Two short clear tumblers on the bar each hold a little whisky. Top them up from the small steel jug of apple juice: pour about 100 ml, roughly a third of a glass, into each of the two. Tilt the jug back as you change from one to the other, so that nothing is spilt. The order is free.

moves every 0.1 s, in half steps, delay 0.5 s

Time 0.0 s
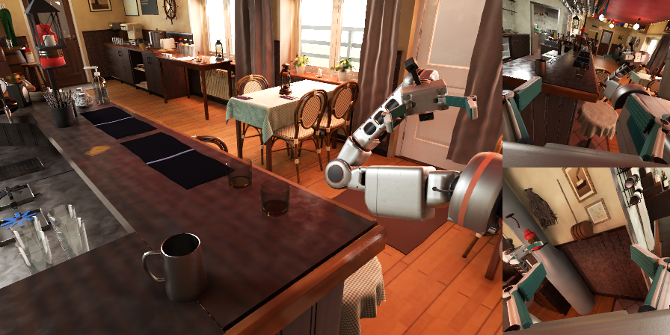C526 R590560422467507406410528533144e568627495 L635560317434507575575500566144e698631236

hold
R494500499500502500500
R482502495503504499500
R463502489505508498500
R441504483508512498500
R415506476514518496500
R393512470516524495500
R378518464519528495500
R369524464518530496500
R367530463518530496500
R368536465518530496500
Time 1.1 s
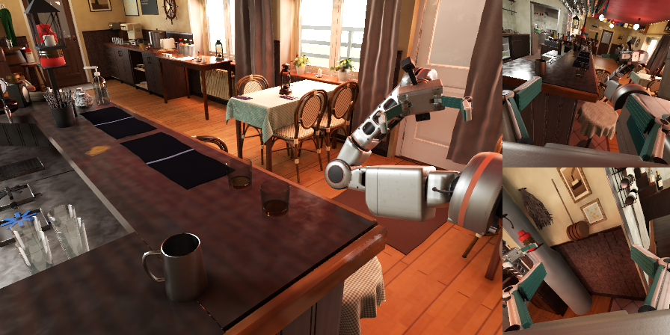C526 R585560421464510407411527537144e568627495 L635560317434507575575500566144e698631236

R369542464519530495500
R371546465519530495500
R371550465517530494500
R374554467516530495500
R376560468516530495500
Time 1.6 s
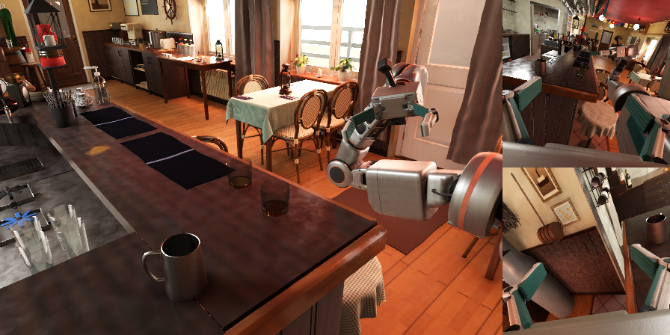C526 R560564414449523417421524556144e570625498 L635560317434507575575500566144e698631236

R378564469517530498500
R379566467518528496500
R381570468518528496500
R384574470516526495500
R386576471515526497500
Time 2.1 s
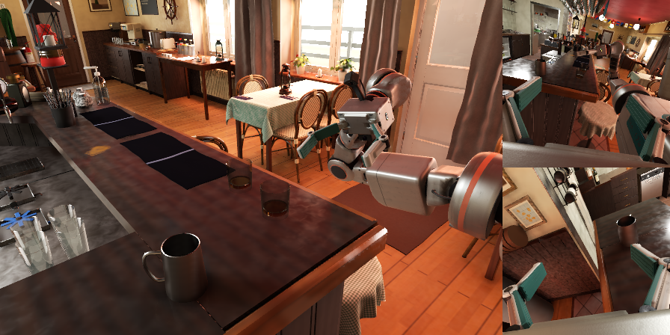C526 R533574406435536433435519574144e571619499 L635560317434507575575500566144e698631236

R392576472515524497500
R398574473514524499500e479420463
R412566476513520498500
R429558479510516499500
R447544484507512499500
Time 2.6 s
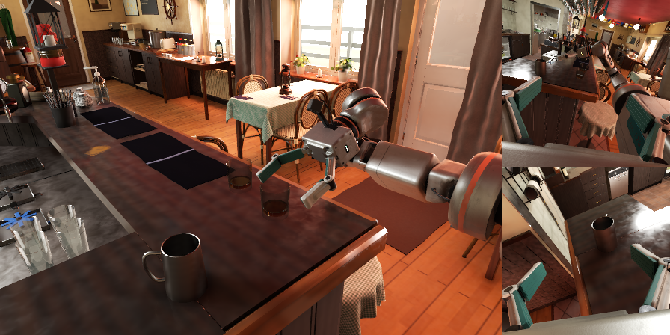C526 R508588399425546453452510587144e570606499 L635560317434507575575500566144e698631236

R463532489504508500500
R476518494
R488508498500502500500
R496502500
hold
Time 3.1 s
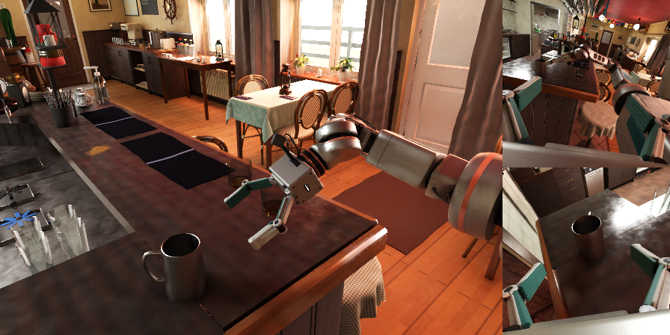C526 R487603394420552470466502594144e566590491 L635560317434507575575500566144e697631236

hold
R495504497
R489510496500500500496
R476520494
R465530489501500498488
